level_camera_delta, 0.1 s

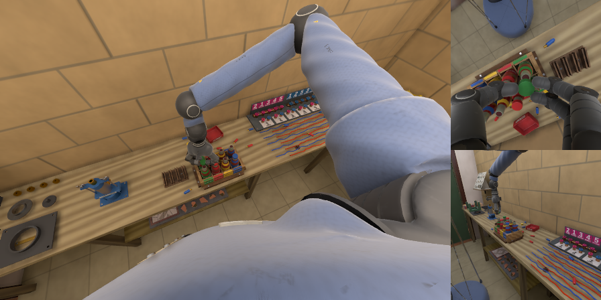R -113 712 383, -2 100 0, -99 -2 15, 21, tips 0 -24 158, 15 20 160, -15 20 160. Base. Head -15 57. Camera 1740, 0 84 54, 100 0 0

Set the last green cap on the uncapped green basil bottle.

R500507500500500500485t500505498i500495498m500494497 B500500500
